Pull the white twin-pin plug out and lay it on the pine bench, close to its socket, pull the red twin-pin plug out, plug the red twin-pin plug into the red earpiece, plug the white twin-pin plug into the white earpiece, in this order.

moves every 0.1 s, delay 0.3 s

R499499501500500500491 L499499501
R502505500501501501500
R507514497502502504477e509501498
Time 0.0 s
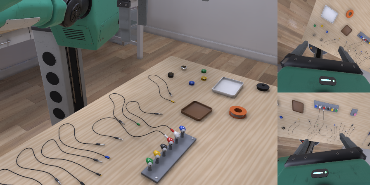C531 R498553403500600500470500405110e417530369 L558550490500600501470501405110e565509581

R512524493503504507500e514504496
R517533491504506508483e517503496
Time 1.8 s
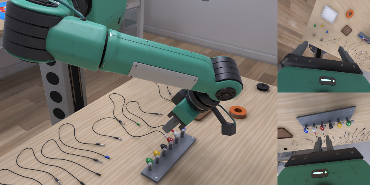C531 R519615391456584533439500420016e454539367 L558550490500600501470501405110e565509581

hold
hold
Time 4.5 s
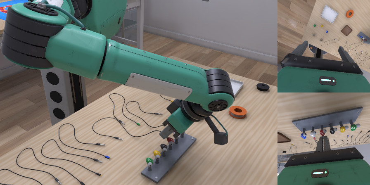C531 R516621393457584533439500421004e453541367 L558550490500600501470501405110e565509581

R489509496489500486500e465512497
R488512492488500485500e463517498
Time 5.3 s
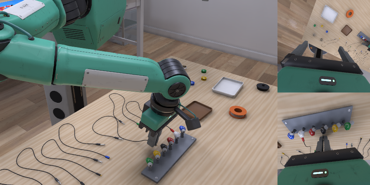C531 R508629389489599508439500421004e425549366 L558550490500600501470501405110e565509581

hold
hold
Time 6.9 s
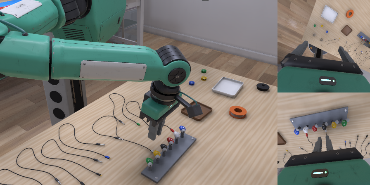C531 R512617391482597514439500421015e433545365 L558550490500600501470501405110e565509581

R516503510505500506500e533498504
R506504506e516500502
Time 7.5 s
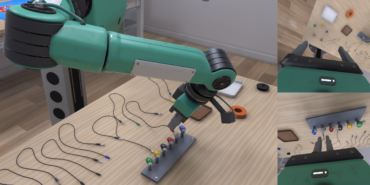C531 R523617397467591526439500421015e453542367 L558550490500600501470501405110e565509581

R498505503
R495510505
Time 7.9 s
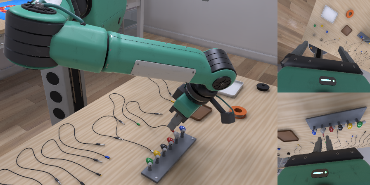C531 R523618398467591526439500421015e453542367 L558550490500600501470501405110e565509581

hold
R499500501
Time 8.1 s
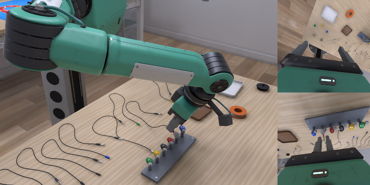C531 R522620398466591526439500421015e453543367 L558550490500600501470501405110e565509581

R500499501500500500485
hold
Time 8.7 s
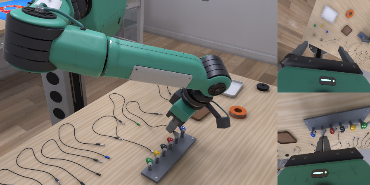C531 R522621399466590526439500421004e453543367 L558550490500600501470501405110e565509581

R498498502
R497497504
R494496506
R492495506500500500500
R492495502
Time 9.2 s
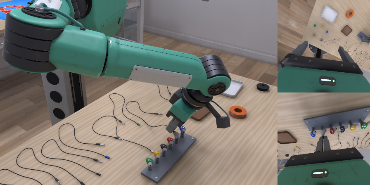C531 R521621399467591526439500421004e452543366 L558551490500600501470501405110e565509581

R492497496
R490499491
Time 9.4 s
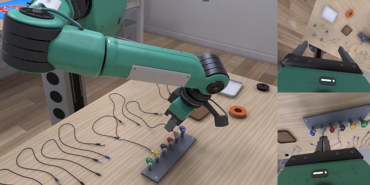C531 R520620400467591526439500421004e451543366 L558550490500600501470501405110e565509581

R489500488
R492500489
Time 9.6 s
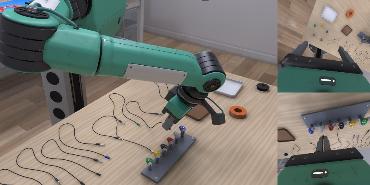C531 R518620399467591526439500421004e449543366 L558550490500600501470501405110e565509581

R496500492
hold
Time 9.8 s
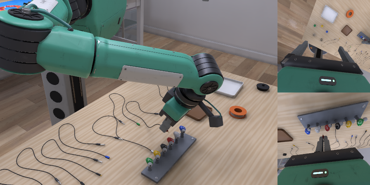C531 R517620397467591526439500421004e448544366 L558550490500600501470501405110e565509581

R499499499
hold
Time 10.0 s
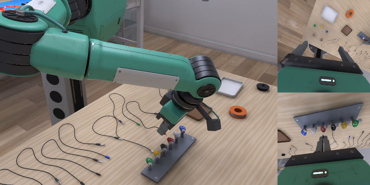C531 R515620394467591526439500421004e445544365 L558550490500600501470501405110e565509581

hold
R501499500
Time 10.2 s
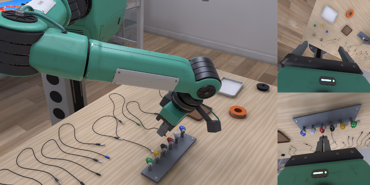C531 R515620394466591526439500421004e445545365 L558550490500600501470501405110e565509581

R502500499
R503500499
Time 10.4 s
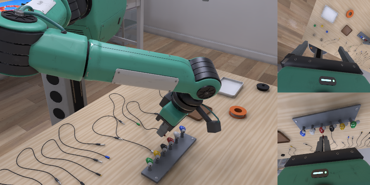C531 R515620394467591526439500421004e445545365 L558550490500600501470501405110e565509581

R502500498
R501500499
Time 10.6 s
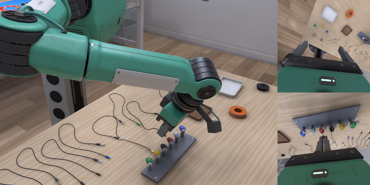C531 R515621393466591526439500421004e445545365 L558550490500600501470501405110e565509581

R501500499
hold
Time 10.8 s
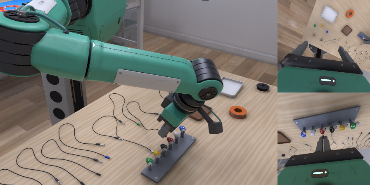C531 R516621393466590526439500421004e446545366 L558550490500600501470501405110e565509581

hold
hold
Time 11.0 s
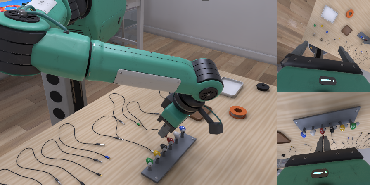C531 R516621393466590526439500421004e446545366 L558550490500600501470501405110e565509581

R500500500
hold
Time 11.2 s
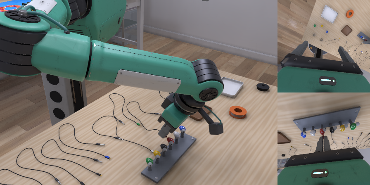C531 R516621393466590526439500421004e446545366 L558550490500600501470501405110e565509581

hold
R500501500
hold
R501501499
R502501499
hold
R501500499
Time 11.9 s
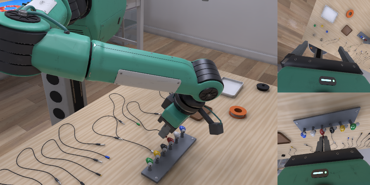C531 R516621393466590526439500421004e446545366 L558550490500600501470501405110e565509581

hold
hold
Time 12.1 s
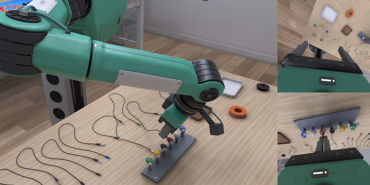C531 R516621393466590526439500421004e447545366 L558550490500600501470501405110e565509581

R502501499
R503501498
R504501498
hold
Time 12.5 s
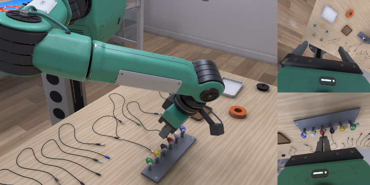C531 R516621393466590526439500421004e447545366 L558550490500600501470501405110e565509581

hold
hold
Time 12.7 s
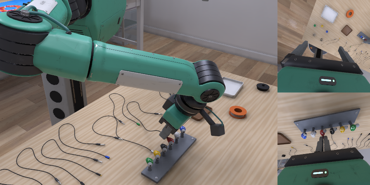C531 R517621392466590527439500421004e448545366 L558550490500600501470501405110e565509581

R501500500
R499499501
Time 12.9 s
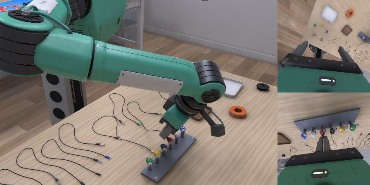C531 R517621392465590527439500421004e448545366 L557550490500600501470501405110e565509581

R499499502
hold
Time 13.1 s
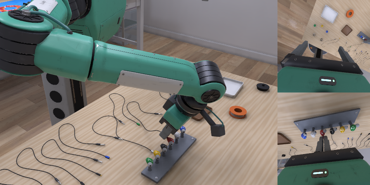C531 R517621392466590526439500421004e447545366 L558550490500600501470501405110e565509581

hold
R499498502500500500511
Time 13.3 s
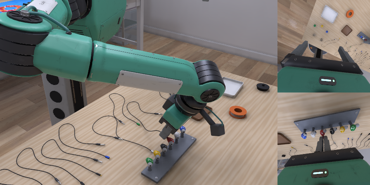C531 R517621392466590526439500421004e447545366 L558551490500600501470501405110e565509581

hold
hold
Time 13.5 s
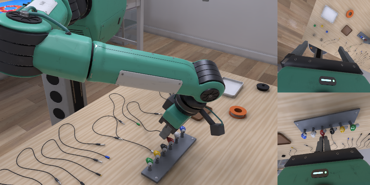C531 R517621392466591526439500421004e447545366 L558550490500600501470501405110e565509581

hold
R501496499499500499500
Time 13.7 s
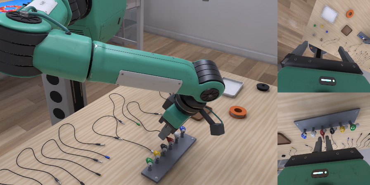C531 R517621393466590526439500421015e447545366 L558550490500600501470501405110e565509581

R503490497499500498500e503493501
R499487495497500495500e492494500
R491488494492501491500
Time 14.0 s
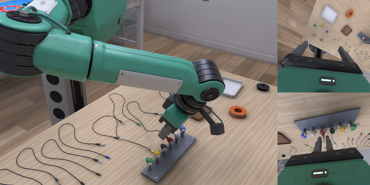C531 R517621393466590526439500421015e447545366 L558550490500600501470501405110e565509581

R484494493489502487500
R483500491488502486500
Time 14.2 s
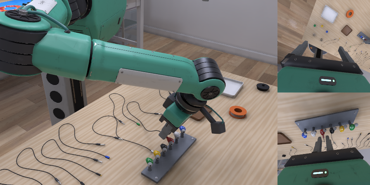C531 R517620392467591525439500421015e446543366 L558550490500600501470501405110e565509581

R486506492488502486500
R491511496488501486500
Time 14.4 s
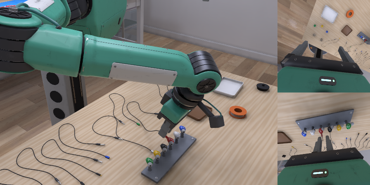C531 R515617390476595518438500422015e435544365 L558550490500600501470501405110e565509581

R495510499491501489500
hold
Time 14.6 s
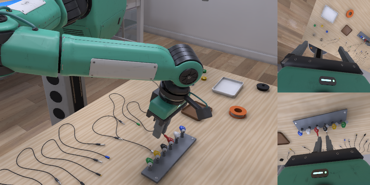C531 R511618387487599510437500422015e427547365 L557550490500600501470501405110e565509581

hold
hold
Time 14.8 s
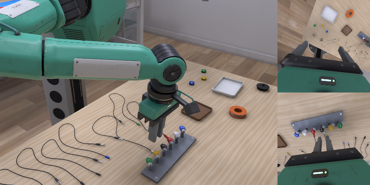C531 R510620387497600502436500423015e421549366 L558550490500600501470501405110e565509581

R498509503
R496519505
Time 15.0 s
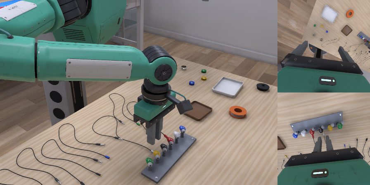C531 R510621387500600500436500423015e421549366 L558550490500600501470501405110e565509581

R495522505
R496519503
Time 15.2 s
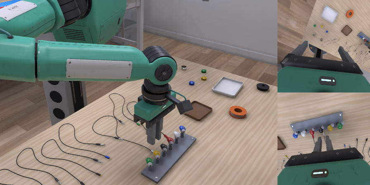C531 R510621387500600500436500423015e421549366 L558550490500600501470501405110e565509581

R498514502
R499508501499500499500
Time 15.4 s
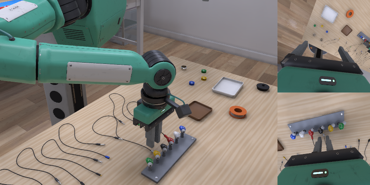C531 R509625387499600500436500423015e421550366 L558550490500600501470501405110e565509581

R499503501
hold
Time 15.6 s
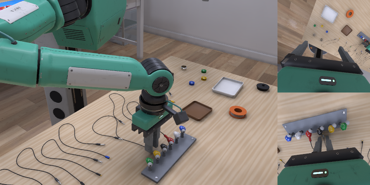C531 R508630388499600500436500423015e421550366 L558550490500600501470501405110e565509581

hold
R499499502500500500485
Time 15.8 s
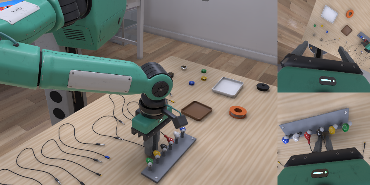C531 R508632388500600500436500423015e422551366 L558550490500600501470501405110e565509581

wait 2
R500499501
hold
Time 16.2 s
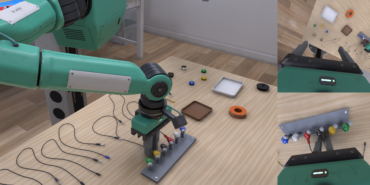C531 R508632388500600500436500423015e422551366 L558550490500600501470501405110e565509581

hold
hold
hold
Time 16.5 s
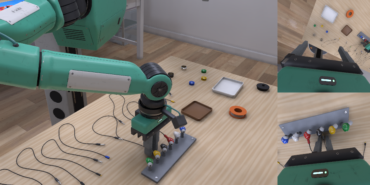C531 R508632388500600500436500423005e422551366 L558550490500600501470501405110e565509581

R498492501501499501500
R497483502503499503500
R498474503506500508500
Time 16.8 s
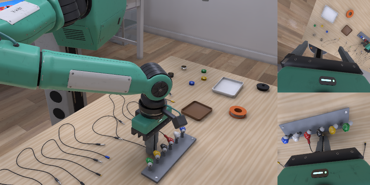C531 R508632388500600500436500423004e422551366 L558550490500600501470501405110e565509581

R501469505509499512500
R505471508511498514500e529486497
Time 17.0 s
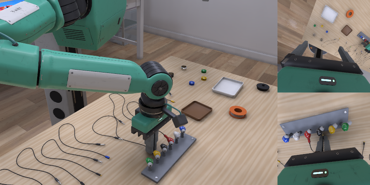C531 R508629388498600502437500423004e421550366 L558550490500600501470501405110e565509581

R509477512511498514500e538484498
R514484518511499513500
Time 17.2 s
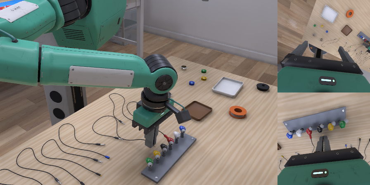C531 R508623389490599508437500422004e425549366 L558550490500600501470501405110e565509581

R517492521509499512500
R517499520506499507500
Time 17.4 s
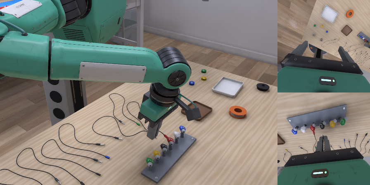C531 R509619390481597515438500422004e428547365 L558550490500600501470501405110e565509581

R515505517
R512508510
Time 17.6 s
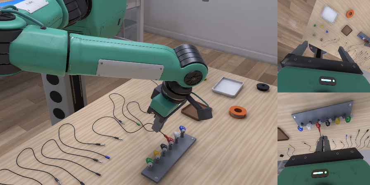C531 R513616394472593522438500421004e436544365 L558550490500600501470501405110e565510581

R508509504
R505507501
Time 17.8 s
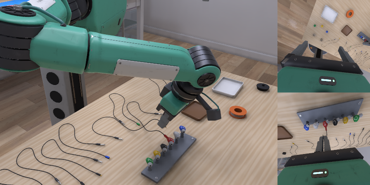C531 R516617398468591525439500421004e445543366 L558550490500600501470501405110e565510581

R503504500
R501500500
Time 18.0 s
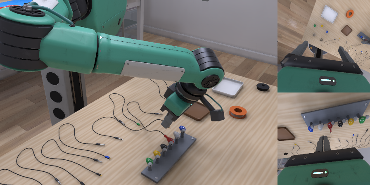C531 R519619400468591525439500421004e448543366 L558550490500600501470501405110e565510581

hold
hold
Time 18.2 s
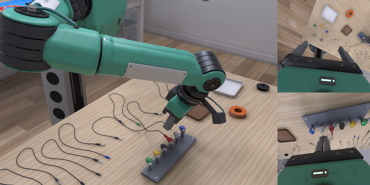C531 R520620400468591525439500421004e450543366 L558550490500600501470501405110e565510581

R499499501
hold
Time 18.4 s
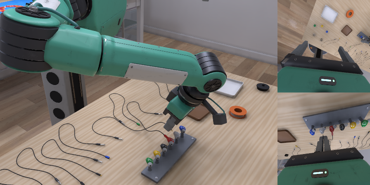C531 R520620400468591525439500421004e450543366 L558550490500600501470501405110e565510581

R501499501
R502499500
R503500499
R502501499
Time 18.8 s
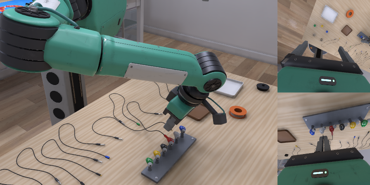C531 R520620400468592525439500421004e450543366 L558550490500600501470501405110e565510581

hold
R501500500
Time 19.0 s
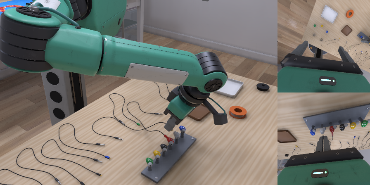C531 R521620399468591525439500421004e451543366 L558550490500600501470501405110e565510581

hold
hold
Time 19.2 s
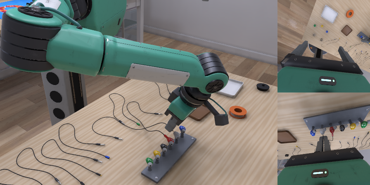C531 R521621399468591525439500421004e452543366 L558550490500600501470501405110e565510581

hold
R501501500
hold
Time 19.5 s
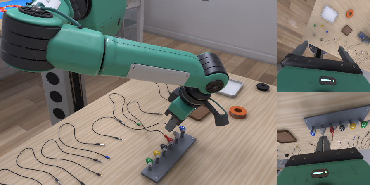C531 R521621399468591525439500421004e452543366 L558550490500600501470501405110e565510581

R500501500
R500501501
hold
R501501500
